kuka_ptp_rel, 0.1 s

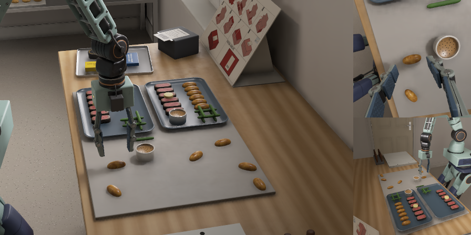R joints 11 26 33 132 -29 28 -59, 362 112 76, 0 1 -100, 97 23 0, 64. Torso joints 383. Base. Camera 410 -1186 894, 7 87 -50, 100 -8 0

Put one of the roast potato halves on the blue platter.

PTP_REL {A1 -1.96, A2 1.96, A3 -2.23, A4 -0.06, A5 -2.11, A6 -1.83, A7 1.82}
